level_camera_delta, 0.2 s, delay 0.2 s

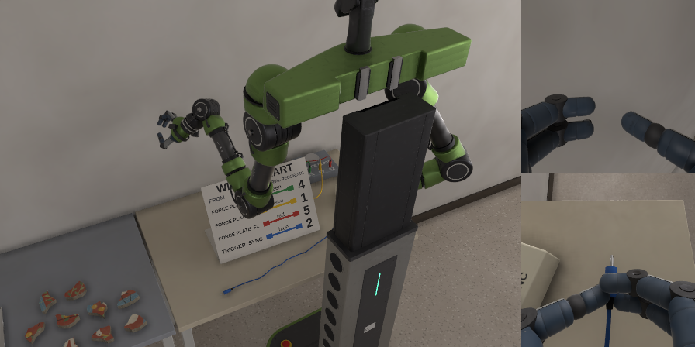R 369 1405 1432, 50 84 19, 46 -7 -89, 0, tips 0 -7 128, 12 2 128, -12 11 132. L -398 1055 1505, -77 35 53, -22 63 -74, 22, tips 0 20 129, 12 -19 131, -12 -19 130. Base. Camera 1487, -2 65 76, 100 3 0

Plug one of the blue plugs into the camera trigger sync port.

R502475522521536535500t500509495i500495498m500483488 L500500500500500500499t500501500i500500500m500499500 B500500500
